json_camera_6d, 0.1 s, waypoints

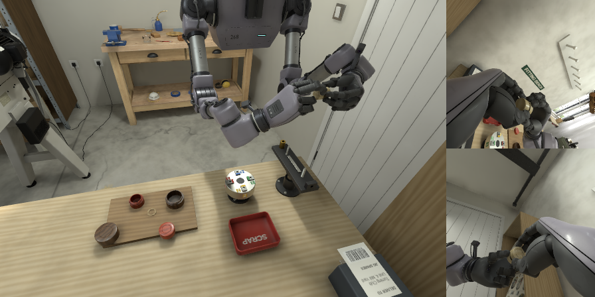R 238 -139 558, 96 -17 24, 14 -45 -88, 21, tips 15 29 124, 22 66 125, 5 65 124, -12 43 56, -28 40 51. L 266 -146 563, -96 17 -21, -27 -71 65, 21, tips 15 -29 124, 22 -65 126, 5 -65 125, -11 -40 59, -27 -38 54. Base. Camera 600, 2 -76 -65
{"right": {"position": [0.238, -0.139, 0.558], "rotation": [-0.259, -0.878, 0.403, 0.141, -0.447, -0.883], "gripper": 0.021, "thumb": [0.015, 0.029, 0.124], "index": [0.022, 0.066, 0.125], "middle": [0.005, 0.065, 0.124], "ring": [-0.012, 0.043, 0.056], "little": [-0.028, 0.040, 0.051]}, "left": {"position": [0.266, -0.146, 0.563], "rotation": [0.044, -0.684, -0.728, -0.268, -0.710, 0.651], "gripper": 0.021, "thumb": [0.015, -0.029, 0.124], "index": [0.022, -0.065, 0.126], "middle": [0.005, -0.065, 0.125], "ring": [-0.011, -0.040, 0.059], "little": [-0.027, -0.038, 0.054]}, "base": [0.000, 0.000, 0.000]}

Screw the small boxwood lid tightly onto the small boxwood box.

{"right": {"position": [0.238, -0.138, 0.556], "rotation": [-0.221, -0.958, 0.181, 0.176, -0.222, -0.959], "gripper": 0.007, "thumb": [0.019, 0.057, 0.113], "index": [0.021, 0.050, 0.120], "middle": [0.005, 0.052, 0.119], "ring": [-0.012, 0.043, 0.056], "little": [-0.028, 0.040, 0.051]}, "left": {"position": [0.265, -0.146, 0.563], "rotation": [-0.005, -0.839, -0.543, -0.278, -0.521, 0.807], "gripper": 0.007, "thumb": [0.018, -0.057, 0.113], "index": [0.021, -0.048, 0.120], "middle": [0.005, -0.050, 0.119], "ring": [-0.011, -0.041, 0.057], "little": [-0.027, -0.039, 0.053]}, "base": [-0.001, 0.000, 0.000]}
